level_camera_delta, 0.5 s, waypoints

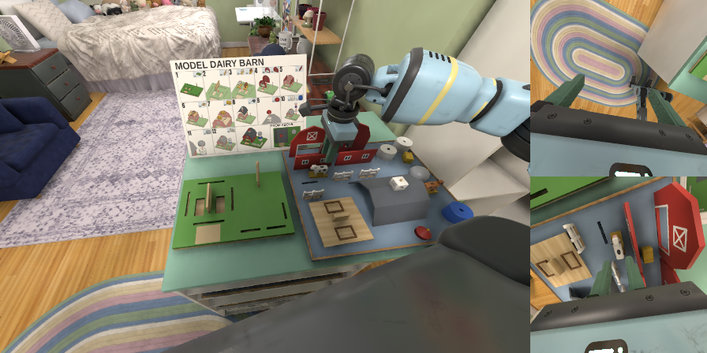R 177 373 396, 0 100 0, -6 0 100, 25. L -464 273 66, 0 100 0, 95 0 31, 110. Base. Head -18 50. Camera 478, 0 77 64, 100 0 0

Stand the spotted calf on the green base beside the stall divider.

R500559501499499500500 L500500500 B500500500
